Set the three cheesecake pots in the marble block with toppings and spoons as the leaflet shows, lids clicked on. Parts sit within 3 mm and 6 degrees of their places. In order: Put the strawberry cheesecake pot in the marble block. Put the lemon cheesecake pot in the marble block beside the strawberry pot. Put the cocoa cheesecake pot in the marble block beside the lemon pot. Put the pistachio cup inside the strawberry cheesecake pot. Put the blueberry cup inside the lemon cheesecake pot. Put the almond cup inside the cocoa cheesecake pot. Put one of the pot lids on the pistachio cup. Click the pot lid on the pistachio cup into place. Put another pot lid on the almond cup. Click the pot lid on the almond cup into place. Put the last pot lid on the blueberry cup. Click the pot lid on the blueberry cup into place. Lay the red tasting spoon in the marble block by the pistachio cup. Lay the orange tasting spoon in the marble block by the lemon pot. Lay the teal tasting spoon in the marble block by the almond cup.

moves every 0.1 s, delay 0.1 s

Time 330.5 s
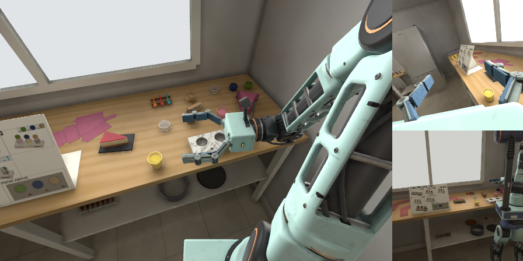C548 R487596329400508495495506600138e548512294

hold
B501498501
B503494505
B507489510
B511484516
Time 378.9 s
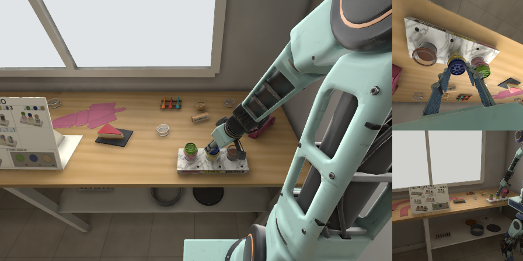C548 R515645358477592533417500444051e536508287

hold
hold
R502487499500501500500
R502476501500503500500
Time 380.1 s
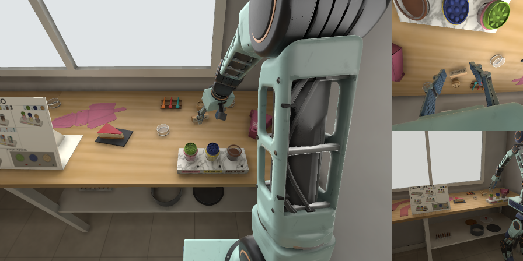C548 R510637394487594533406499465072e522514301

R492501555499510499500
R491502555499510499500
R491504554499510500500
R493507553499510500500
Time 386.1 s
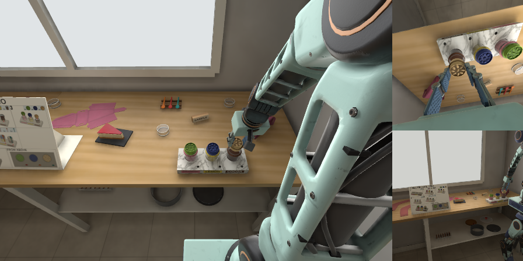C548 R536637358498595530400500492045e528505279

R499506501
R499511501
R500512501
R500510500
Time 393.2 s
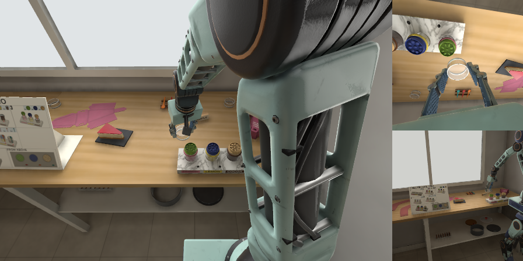C548 R485633366489595529406500465058e512508283

R512512486
R505510494
R502507499
hold
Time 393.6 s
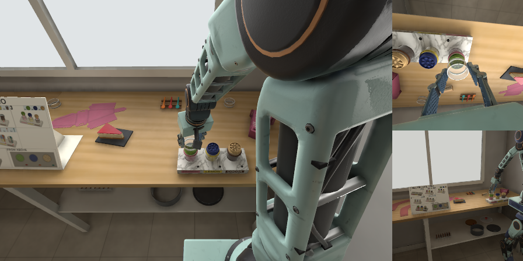C548 R492637359490595529406500467058e516507280

hold
hold
hold
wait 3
R499504500
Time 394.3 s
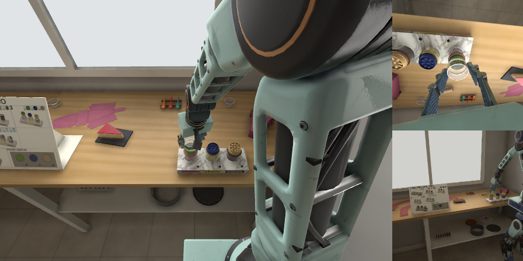C548 R492638359490595528406500467058e515507281

R498508500
R498511499
R500512499
R500513500
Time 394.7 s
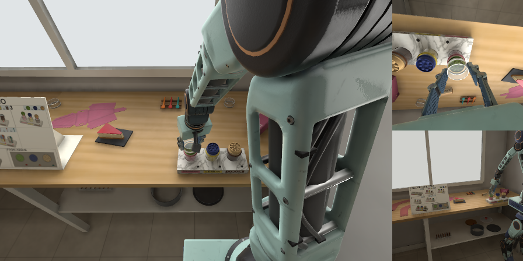C548 R491642359490595528406500467058e514508283

R500513500
R500509500
R500505500500500500508
R500502500
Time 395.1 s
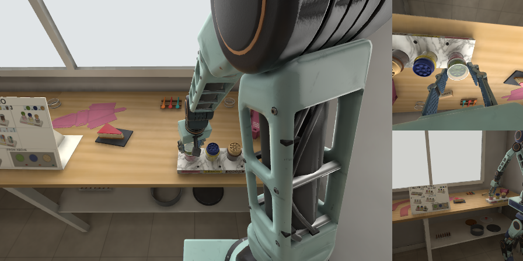C548 R491646359490595528406500467059e512510287

hold
hold
hold
hold
R499494501
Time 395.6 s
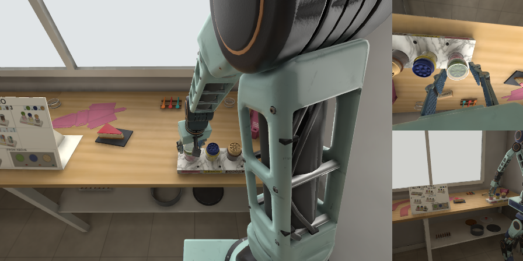C548 R491647359490595528406500467067e512510287

R499487503
R499483505
R498485506
R498491504
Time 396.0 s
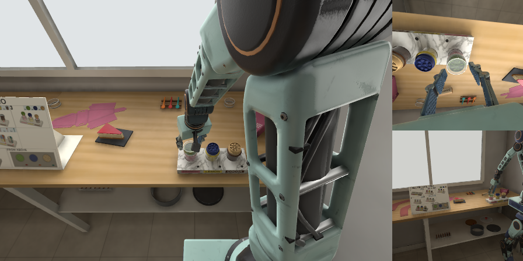C548 R491641361490595529406500467067e513509285

R500497502
hold
R500500500500500500472
hold
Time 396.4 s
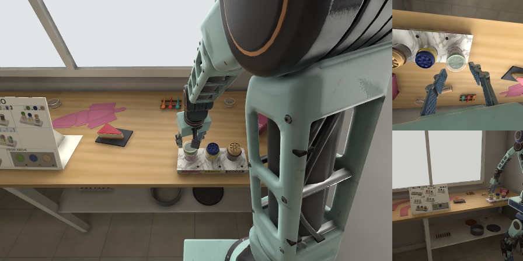C548 R491640361490595528406500467067e513508284

hold
hold
hold
hold
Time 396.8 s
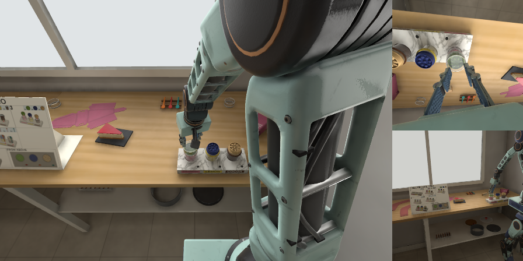C548 R490640361490595528406500467039e513508284

R500501500
R500504501
R500508501
R500510501
R500511500
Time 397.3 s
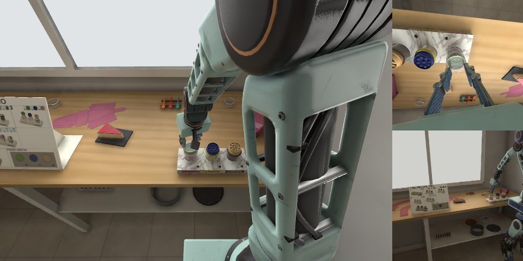C548 R490641362490595529406500467039e513509285

R499514501
R499515501
R499516501
R499515501499500499503
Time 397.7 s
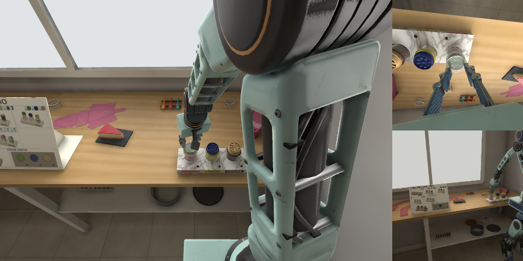C548 R490642363490595529406500467040e512509287

R500509500
R500503499499500500506
R500498499500500500500
R500495499500500500520
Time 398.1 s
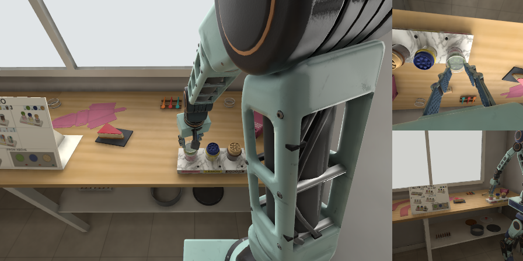C548 R490641361490595528406500467045e513509285

R500496499
hold
hold
R500501499
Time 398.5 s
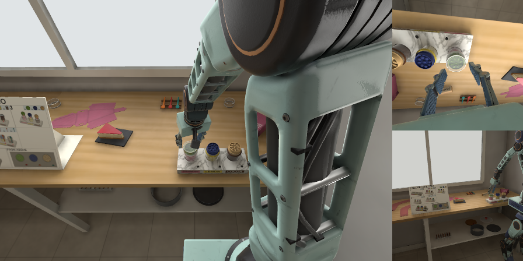C548 R490640361490595528406500467067e513508284

R501508496
R502514493
R502512494
R501507497
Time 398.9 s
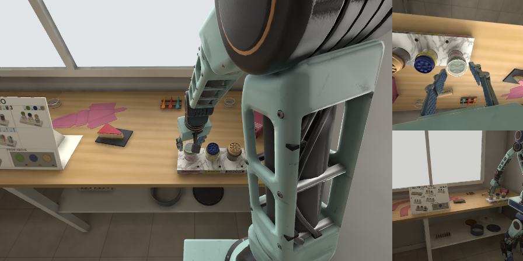C548 R491644359490596528406500467067e513509285

hold
hold
hold
R500500500500500500485
hold
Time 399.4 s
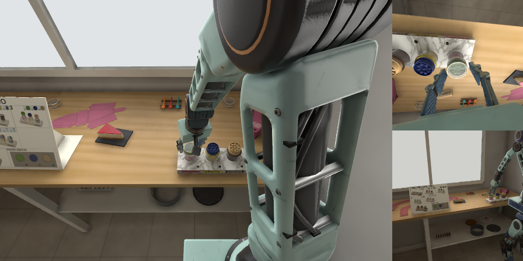C548 R491645359490595528406500467067e513509286

hold
hold
hold
R500500500500500500492
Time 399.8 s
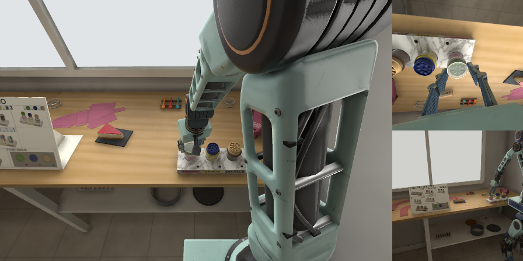C548 R491645359490595528406500467059e513509286

R500499500
R500497500
R500495500
hold
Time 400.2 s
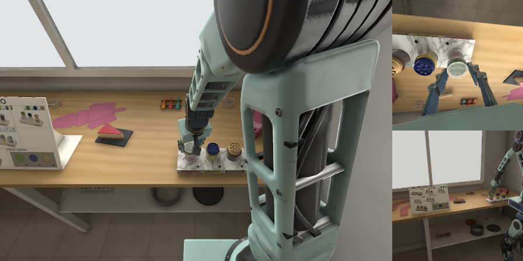C548 R491645359490595528406500467058e513509286

R500499501
hold
hold
hold
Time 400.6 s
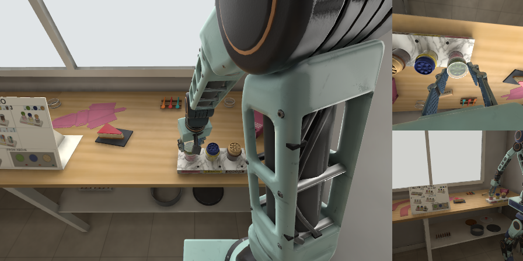C548 R491644359490595528406500467058e513509286

R500501500
R500503500501500500510
R500503500501500500508
R500502499500500500500
hold
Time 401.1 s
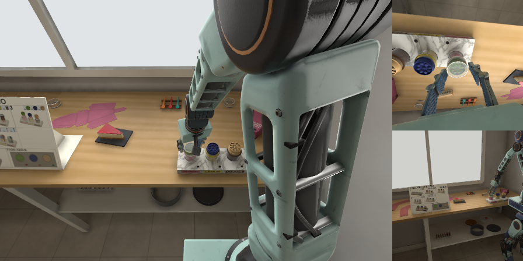C548 R491645359490595529406500467068e513509286

R500500500
hold
hold
hold
R501487499500501500500
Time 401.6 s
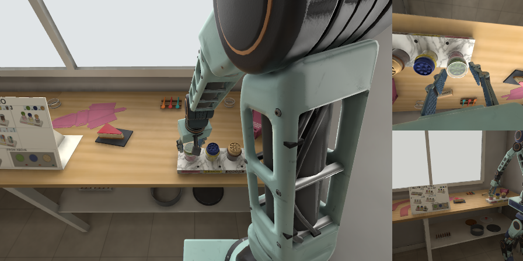C548 R491645359490595529406500467067e513509286

R504476501
R513478516501503500500e503497493
R523489535501505500515
R527497546500506500500
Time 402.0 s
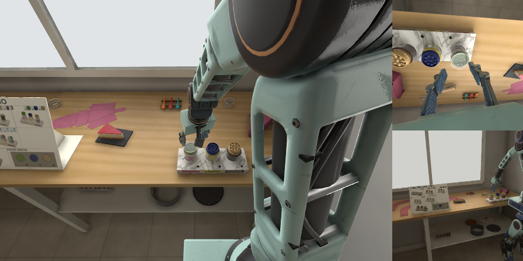C548 R495637364491595530405500470067e514508283

R529499547500506500500
R529500546501506500500
R529501547502506500500
R528501547502506500500
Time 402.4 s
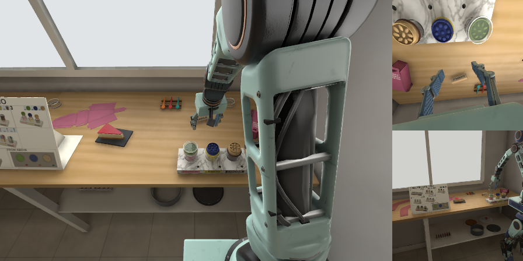C548 R506637381493595530403500478082e514512294

R528500547502506500500
R528500547502506500500
R528501546502505500500
R529501547502506500500
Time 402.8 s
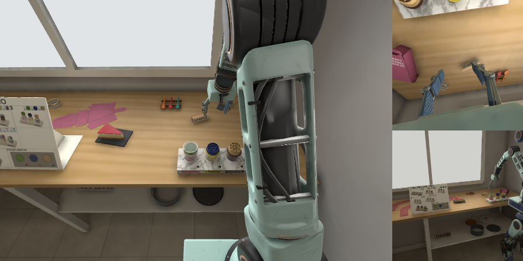C548 R520637404496595532401500487082e516519308

R528501546501506500500
R528501546501506500500
R528503547502506500500
R528506547502506500500e508536531
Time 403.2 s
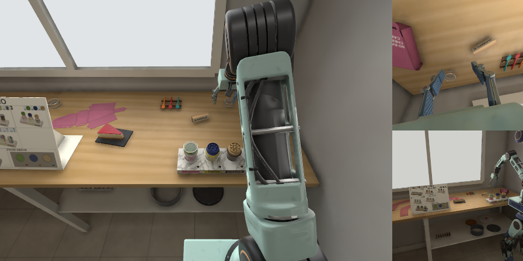C548 R533638424499594533400500496082e519531322

R526509545502505500500
R522515541502505500500
R517520536502504500500
R510522525502503500500
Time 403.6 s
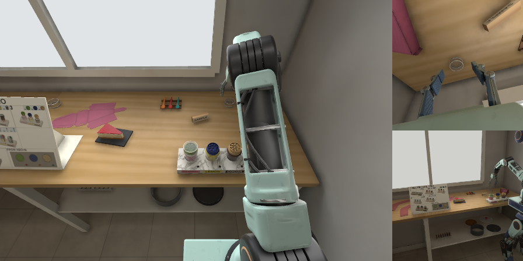C548 R543643443501594534400500504082e524548335

R503519514
R500512506
R500506503
R500503501
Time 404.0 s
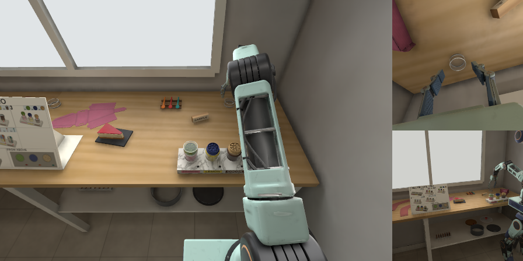C548 R545650448502594535400500506082e527559341

hold
hold
hold
R500508503500500500493
R500518507
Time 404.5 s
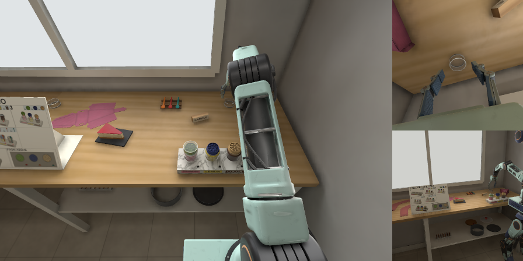C548 R545650448502593536400500506082e527559341

R500526510
R500527510500500500493
R500523509
R500517507
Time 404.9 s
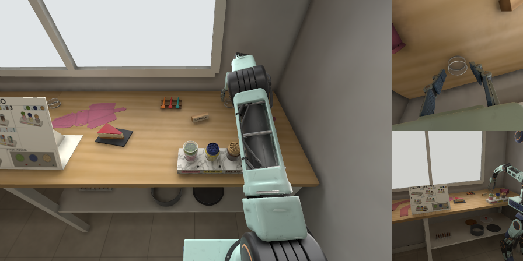C548 R545660452502594535400500506069e528569344

R500508503
hold
hold
R500500500500500500489
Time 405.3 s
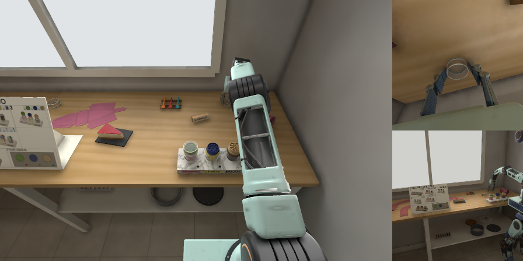C548 R545664454502594535400500506068e529574346

hold
hold
hold
hold
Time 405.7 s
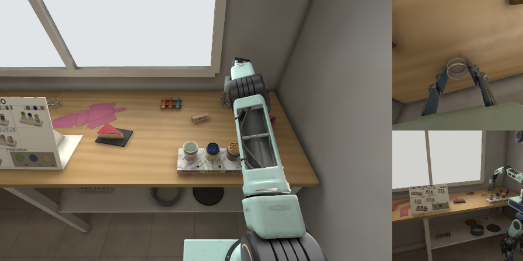C548 R545664454502594535400500506058e529574346

hold
R500486500
R500470500500499500500
R500454500501497500500
R500450496500496500500
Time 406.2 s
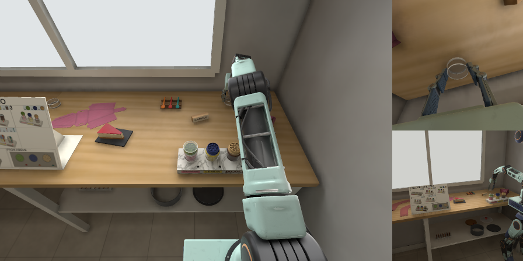C548 R545658454502593536400500505058e529570345

R499451485500495500500
R497457471499494500500
R495469457499494500500e488442469
R495481448500494500500e490442464
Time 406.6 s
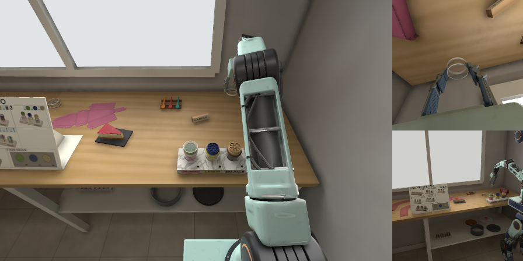C548 R544638447499593536400500498058e529552338

R495492444499494500500
R495497443499494500500
R495500444499494500500
R495500443499494500500
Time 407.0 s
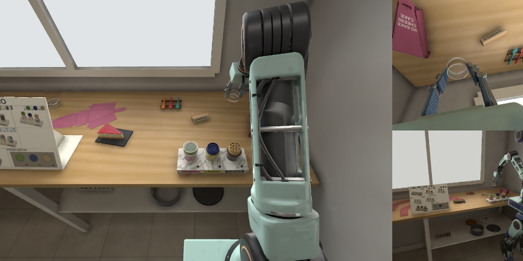C548 R542632424496593536401500489058e526529321

R495501443498494500500
R495501443498494500500
R495501444498494500500
R496501444499494500500
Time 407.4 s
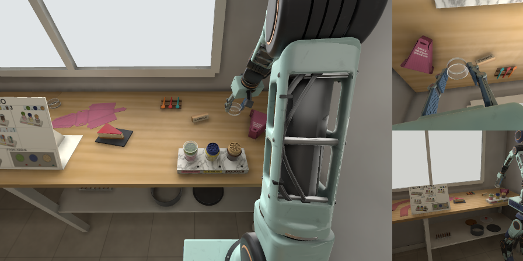C548 R540632400493593536402500480058e529516305

R496502444499494500500
R495503444498494500500
R496504447498494500500
R496506454499495500500
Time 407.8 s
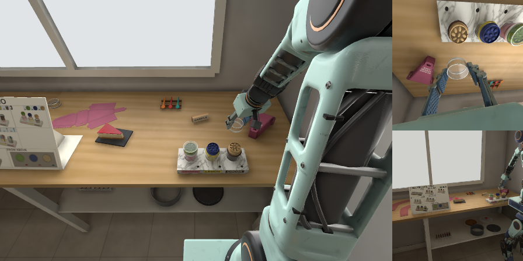C548 R538633375490593535404501471058e531508287

R497509466
R499512480
R500511492
R500507497
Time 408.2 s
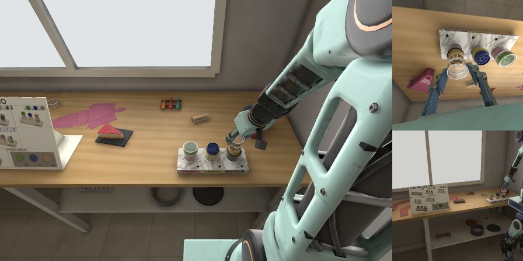C548 R536636360489593534406501467058e532505279

R500503500
hold
hold
hold
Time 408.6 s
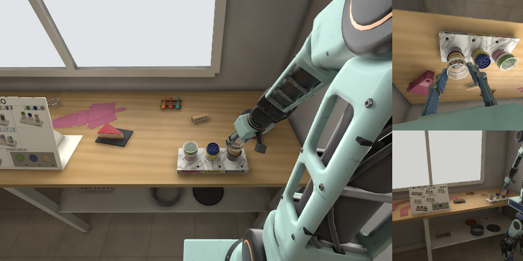C548 R536638359489594533406500467058e532506280

hold
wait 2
R500503500
R500507499
R500511499
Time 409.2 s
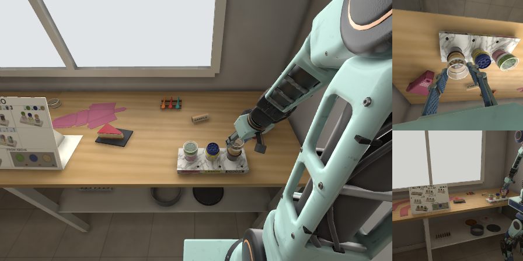C548 R536639359489594533406500467058e533506280

R500513500
R501513500
R500513500
R500509500
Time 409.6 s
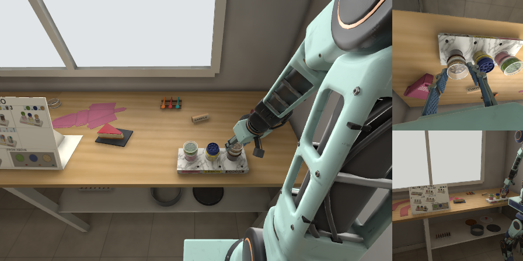C548 R537644359489594533406500467058e534507285

R500505499500500500509
hold
R500501500
hold
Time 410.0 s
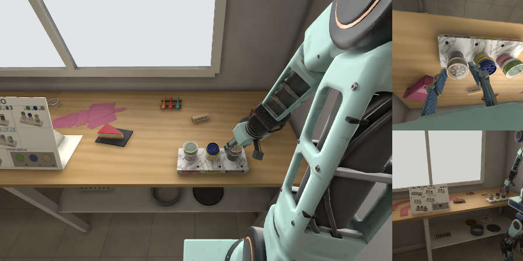C548 R537646359489594533406500467067e535508287

hold
hold
R500493501
R499487502
R498484503
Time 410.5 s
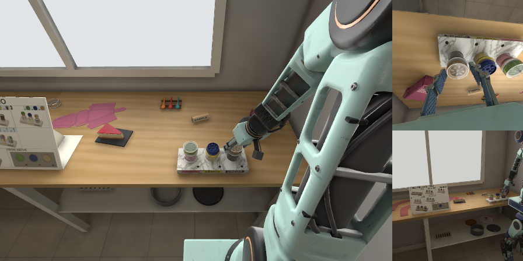C548 R537646359489594533406500467067e535508286

R498486504
R499491503
hold
R500500500
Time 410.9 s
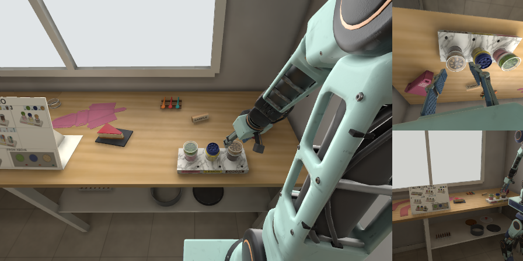C548 R536640361489594533406500467067e533506282

R500500500500500500472
hold
hold
hold
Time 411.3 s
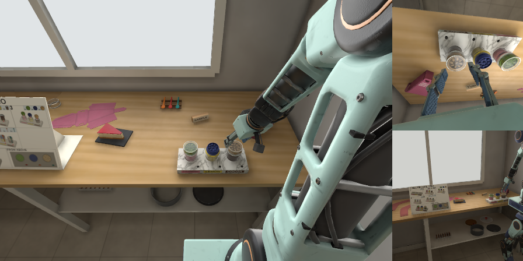C548 R536640361489594533406500467059e533506282

hold
hold
R500501500
R500504501
R500507501
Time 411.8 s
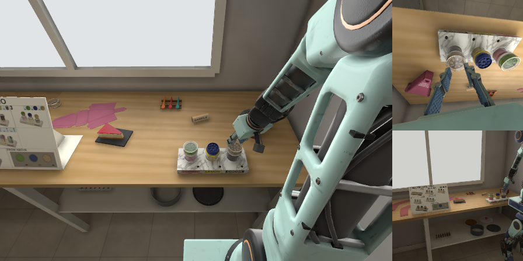C548 R536640361489594533406500467039e533506282

R500509501
R500511501
R500513501
R500514502
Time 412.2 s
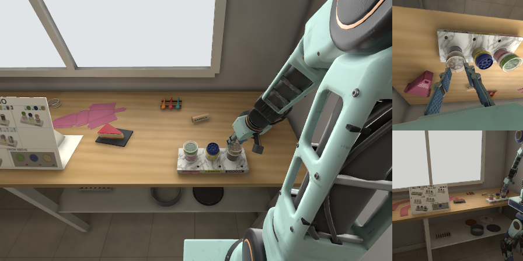C548 R536641362489593534406501467040e533507285

R499514502499500500497
R499513501499500500510
R500508500
R500502500499500499504
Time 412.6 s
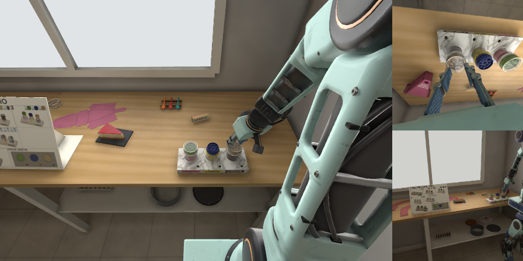C548 R536642362488593534406500467042e534507286

R500497499
R500495499500500500516
R500496499
hold
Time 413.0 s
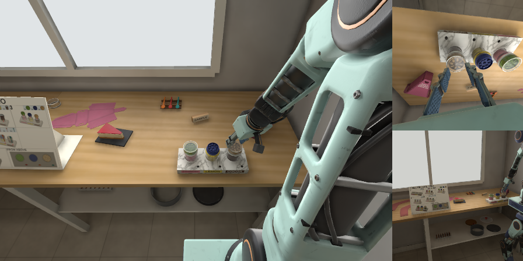C548 R536641361488594533406500467047e533507283

hold
hold
hold
R500501500
R501507497
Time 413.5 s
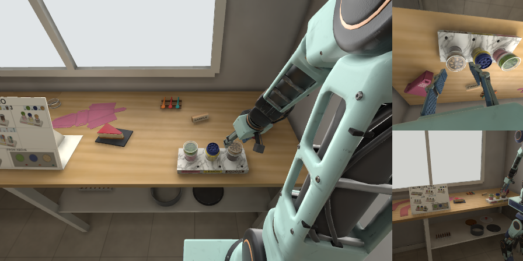C548 R536640361488594533406500467068e533506283

R502513494
R502512495
R501507498
hold
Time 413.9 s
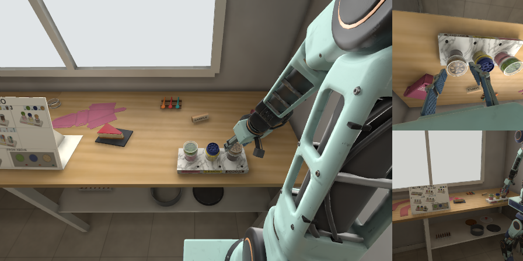C548 R537644359488594533406500467067e534507285

hold
R500500500500500500485
hold
hold
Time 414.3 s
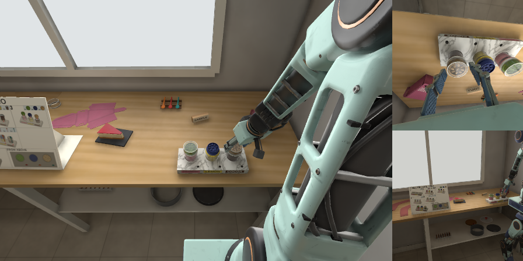C548 R537645359488594533406500467066e535507286

hold
hold
R500498500500500500492
R500496500
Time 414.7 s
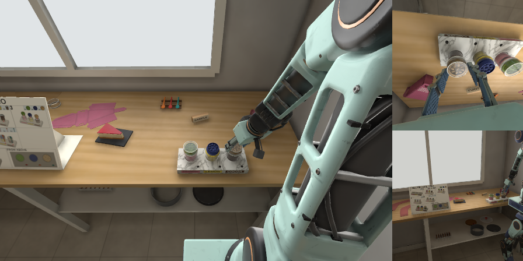C548 R537645359488594533406500467058e535507286

hold
hold
hold
R500501500
